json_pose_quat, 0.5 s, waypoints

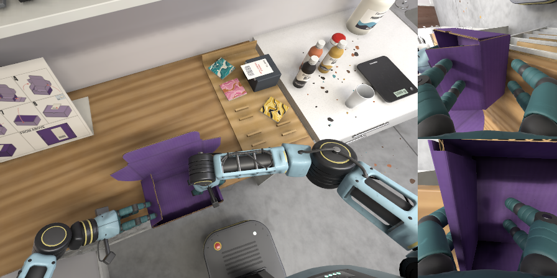R 402 109 920, 1 -7 -100, -10 99 -7, 50, tips 18 -34 131, 19 32 131, -19 32 131, -19 -35 131. L 359 331 975, 9 -73 -67, 1 68 -74, 81, tips 18 41 131, 19 -56 130, -19 -43 131, -19 40 131. Base. Camera 275 148 1638, 37 -12 -92, -29 -96 1
{"right": {"position": [0.402, 0.109, 0.920], "rotation": [0.002, -0.050, 0.998, -0.035], "gripper": 0.050, "thumb": [0.018, -0.034, 0.131], "index": [0.019, 0.032, 0.131], "middle": [-0.019, 0.032, 0.131], "ring": [-0.019, -0.035, 0.131]}, "left": {"position": [0.359, 0.331, 0.975], "rotation": [0.042, -0.015, 0.914, -0.403], "gripper": 0.081, "thumb": [0.018, 0.041, 0.131], "index": [0.019, -0.056, 0.130], "middle": [-0.019, -0.043, 0.131], "ring": [-0.019, 0.040, 0.131]}, "base": [0.000, 0.000, 0.000]}

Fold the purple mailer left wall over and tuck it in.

{"right": {"position": [0.402, 0.110, 0.913], "rotation": [0.002, -0.049, 0.998, -0.043], "gripper": 0.063, "thumb": [0.018, -0.033, 0.131], "index": [0.019, 0.045, 0.132], "middle": [-0.019, 0.044, 0.132], "ring": [-0.019, -0.031, 0.131]}, "left": {"position": [0.360, 0.309, 0.959], "rotation": [0.066, -0.014, 0.963, -0.262], "gripper": 0.056, "thumb": [0.019, 0.037, 0.131], "index": [0.019, -0.036, 0.131], "middle": [-0.019, -0.038, 0.131], "ring": [-0.019, 0.037, 0.131]}}
